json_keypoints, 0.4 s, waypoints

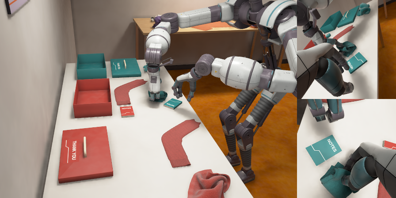R 736 35 47, -27 -52 -81, 38 71 -59, 8, tips 22 45 153, 30 73 154, 6 73 154. L 640 210 102, 1 0 -100, -46 89 -1, 41, tips 21 -28 154, 30 -88 155, 6 -89 155. Base. Camera 1267 1401 789, -29 -83 -47, -95 32 2
{"right": {"points": [768.2, 98.0, 143.6, 730.4, 25.2, 55.0, 740.9, 44.8, 38.7], "thumb": [22.0, 44.7, 152.6], "index": [30.3, 72.8, 154.0], "middle": [6.2, 72.6, 153.8]}, "left": {"points": [639.5, 210.3, 222.2, 626.3, 236.6, 101.9, 654.5, 182.8, 102.4], "thumb": [21.1, -27.6, 153.6], "index": [30.0, -88.3, 154.8], "middle": [6.0, -89.0, 154.6]}, "base": [0.0, 0.0, 0.000]}

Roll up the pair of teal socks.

{"right": {"points": [769.8, 100.6, 144.1, 730.0, 23.4, 58.7, 746.1, 53.8, 34.1], "thumb": [21.3, 36.8, 153.1], "index": [29.9, 78.2, 154.8], "middle": [6.2, 78.6, 154.3]}, "left": {"points": [639.1, 209.7, 222.7, 626.2, 236.2, 102.5, 653.9, 182.1, 102.9], "thumb": [21.3, -27.8, 153.6], "index": [29.9, -87.5, 154.7], "middle": [6.0, -89.1, 154.6]}}
